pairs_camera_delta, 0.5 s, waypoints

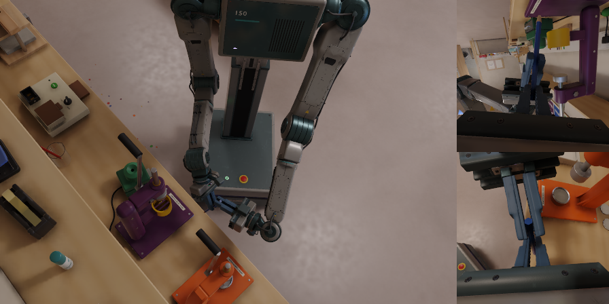R -58 194 1472, 23 82 53, -60 54 -59, 8. L -34 174 1428, -86 -46 23, -50 64 -58, 8. Camera 1575, 7 -43 -90

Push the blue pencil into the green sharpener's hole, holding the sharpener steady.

R: position x=+0 y=+1 z=+0 rotation rx=+0.1 ry=+0.0 rz=+0.0 grip=+18 | L: position x=+1 y=+0 z=+0 rotation rx=+0.0 ry=+0.1 rz=+0.1 grip=-8
